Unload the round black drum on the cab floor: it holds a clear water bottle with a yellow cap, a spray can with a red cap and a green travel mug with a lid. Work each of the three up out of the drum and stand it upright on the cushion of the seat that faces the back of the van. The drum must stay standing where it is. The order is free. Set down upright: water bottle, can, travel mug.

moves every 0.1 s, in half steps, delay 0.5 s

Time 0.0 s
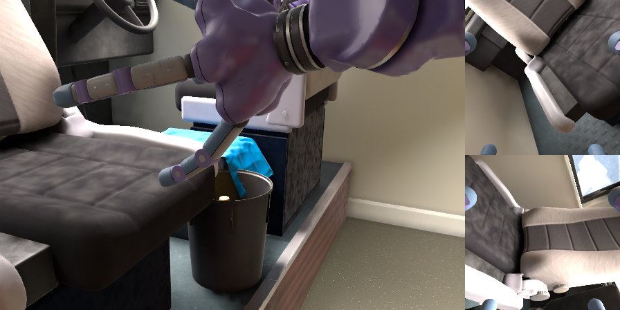C517 R496510542426510433435464567195t500390679i609500679m500609679r391500679 L476524385418529549552502585195t500610679i610500679m500390679r390500679

hold
R498504501498502497500
R497512502497506492500
R495522503495510484500
R494532502490514478500
R492540503488516474500
R493544504489518472500
R494546506489520472500
R496546505489522472500
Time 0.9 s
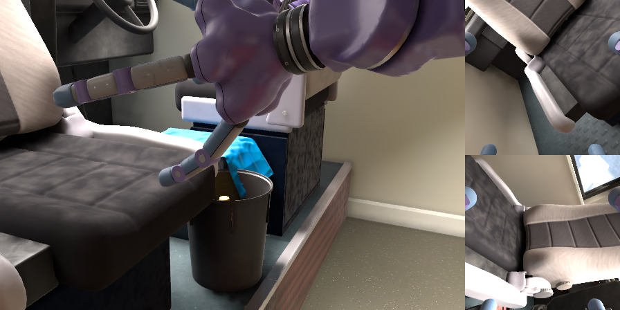C517 R495512542425512435435468569195t500390679i609500679m500609679r391500679 L476524385418529549552502585195t500610679i610500679m500390679r390500679

R496548505488522474500
R497546507488522474500
R497548507488524474500
R499548506488524474500
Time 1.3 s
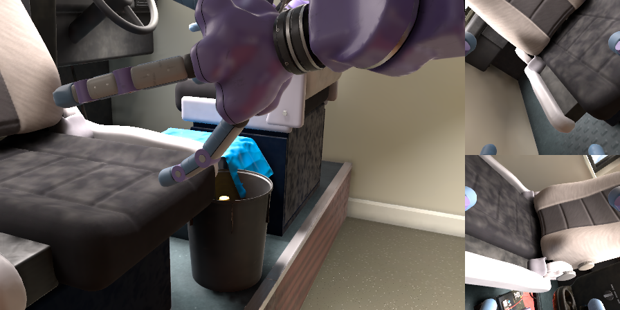C517 R493521543421521443440486579195t500390679i609500679m500609679r391500679 L476524385418529549552502585195t500610679i610500679m500390679r390500679

R500550504488524474500
R502552506486524475500
R503552505488524477500
R505554504489526476500
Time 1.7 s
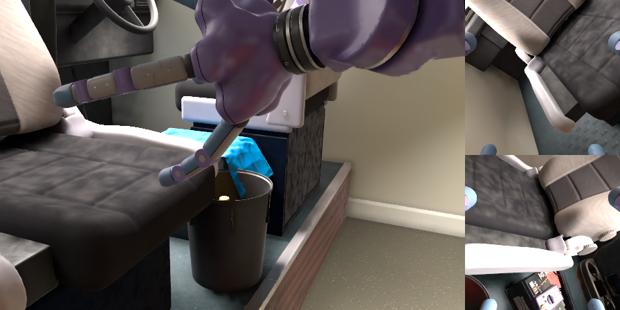C517 R492531545418532453452504588195t500390679i609500679m500609679r391500679 L476524385418529549552502585195t500610679i610500679m500390679r390500679

R505552504488526477500
R504550502489528479500
R502548503489528479500
R503546501489528479500
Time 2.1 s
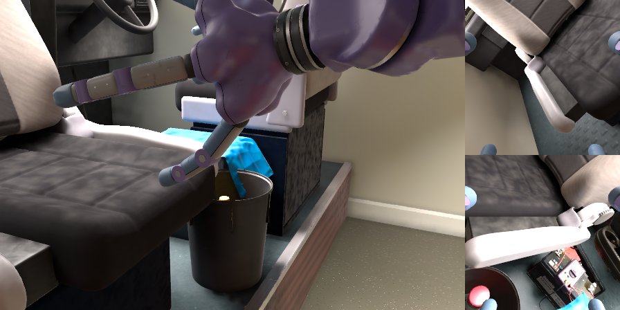C517 R493542546417543464470521593195t500390679i609500679m500609679r391500679 L476524385418529549552502585195t500610679i610500679m500390679r390500679

R505548504489528479500
R508552505490530480500
R509554503490530480500
R512554500490530480500
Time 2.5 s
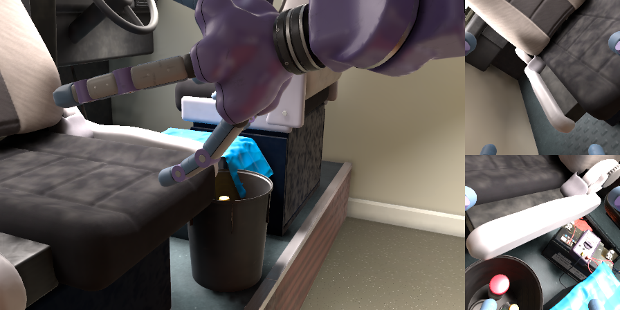C517 R493554548419554476493532594195t500390679i609500679m500609679r391500679 L476524385418529549552502585195t500610679i610500679m500390679r390500679

R513552501490530480500
R513552501491530482500
R513552501491530482500
R512552500491532482500
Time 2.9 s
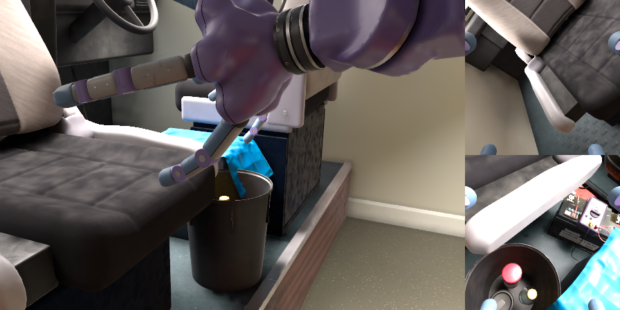C517 R495564549424564487517539590195t500390679i609500679m500609679r391500679 L476524385418529549552502585195t500610679i610500679m500390679r390500679

R513552499492532484500
R514550496492532484500
R515548497494532483500
R514546496495530484500
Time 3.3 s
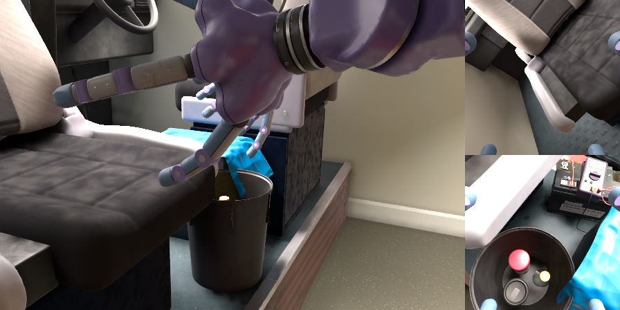C517 R498576549431573497541542581195t500390679i609500679m500609679r391500679 L476524385418529549552502585195t500610679i610500679m500390679r390500679

R514538496497526488500
R511528495496520491500
R506516498498512494500
hold
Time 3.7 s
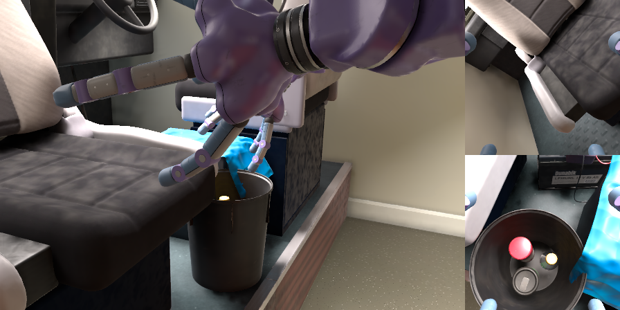C517 R501587549441580507563541566195t500390679i609500679m500609679r391500679 L476524385418529549552502585195t500610679i610500679m500390679r390500679

hold
R502502499
R511508491498502497500
R522518479497502495500
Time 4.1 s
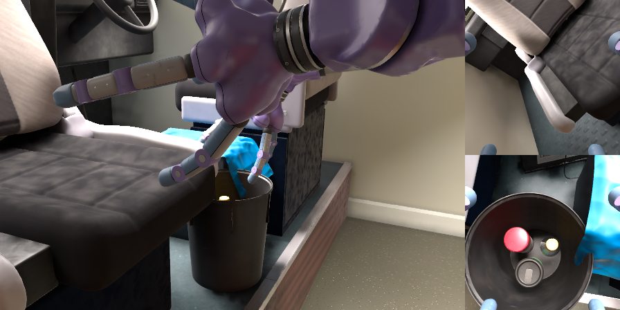C517 R504594549450585513577537552195t500390679i609500679m500609679r391500679 L476524385418529549552502585195t500610679i610500679m500390679r390500679

R537528464495504492500
R548538457494506487500
R553544454493508485500
R549550454493508485500
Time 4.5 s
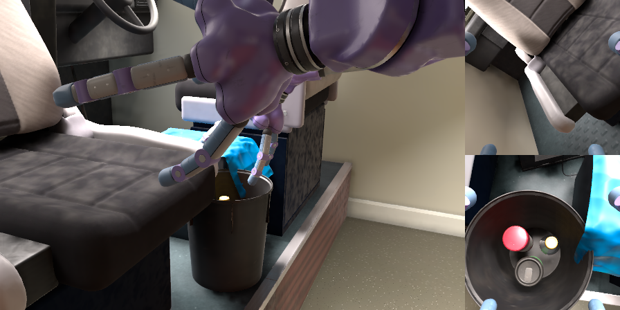C517 R504595549451586514578536551195t500390679i609500679m500609679r391500679 L476524385418529549552502585195t500610679i610500679m500390679r390500679

R540556462493506485500
R529560474494504487500
R517562486494502487500
R509562492497500488500
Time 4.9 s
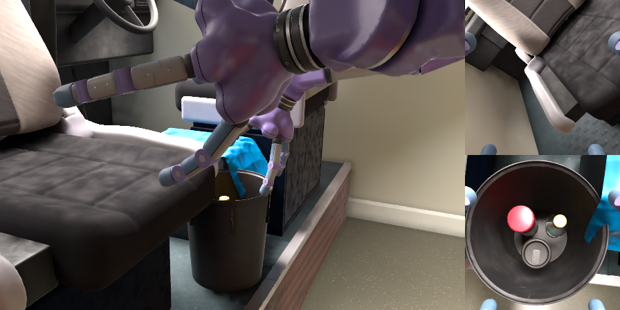C517 R512602541457590512582533547195t500390679i609500679m500609679r391500679 L476524385418529549552502585195t500610679i610500679m500390679r390500679

R503558498497500488500
R503556498496500491500
R501548502498500494500
R503542501
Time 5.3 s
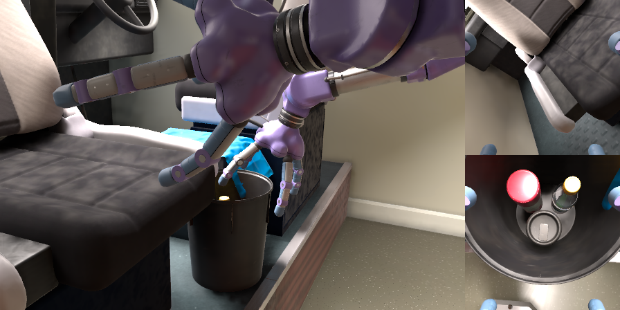C517 R521614534467594510587526542195t500390679i609500679m500609679r391500679 L476524385418529549552502585195t500610679i610500679m500390679r390500679

R502536499
R502532499
R502528499
R500524500
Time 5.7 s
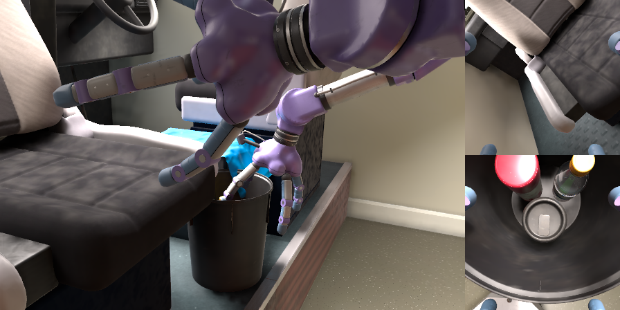C517 R522626533474596507589521542195t500390679i609500679m500609679r391500679 L476525385418529549552502585195t500610679i610500679m500390679r390500679

hold
R500504500499500498500
hold
hold
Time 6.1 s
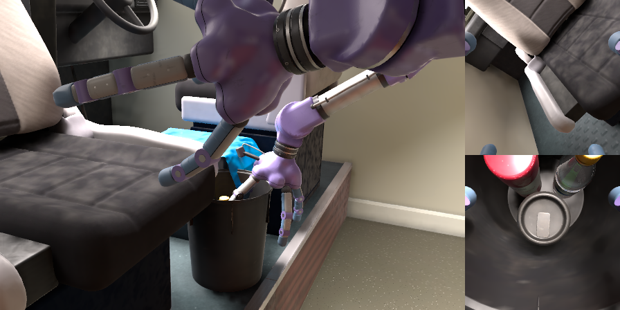C517 R522634533475596507589520542195t500390679i609500679m500609679r391500679 L476524385418529549552502585195t500610679i610500679m500390679r390500679

hold
R500502500
R500506500501502502500
R499508498499502503500
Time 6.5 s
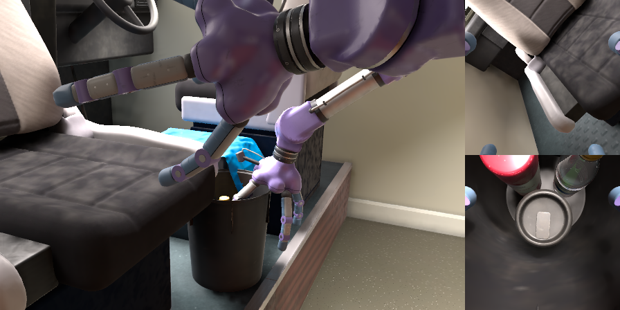C517 R522636533475597507589520542195t500390679i609500679m500609679r391500679 L476524385418529549552502585195t500610679i610500679m500390679r390500679

R501510497
R497510499499502503500
R500510500
R500510500500502500500
R497508499500502500500
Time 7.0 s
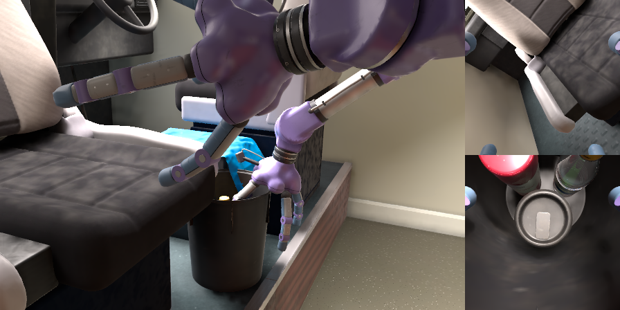C517 R522637534475597507589520541195t500390679i609500679m500609679r391500679 L476524385418529549552502585195t500610679i610500679m500390679r390500679

hold
R502502499
hold
hold
